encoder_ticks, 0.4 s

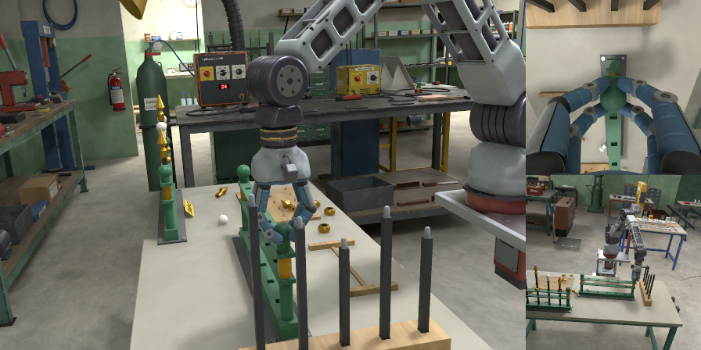R joints -19 35 92 0 53 18, 851 190 202, 0 0 -100, 100 0 0, 9, tips 19 -13 145, 18 12 146, -18 13 146, -18 -13 146. Torso joints 406. Base. Camera 1014 917 505, -17 -95 -26, -98 19 -5
1837,2447,3100,2046,2647,2258,9,19,-13,145,18,12,146,-18,13,146,-18,-13,146,406,0,0,2048

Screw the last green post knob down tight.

1838,2445,3098,2048,2650,2830,0,18,-4,142,18,-1,140,-18,-1,140,-18,2,140,406,0,0,2048
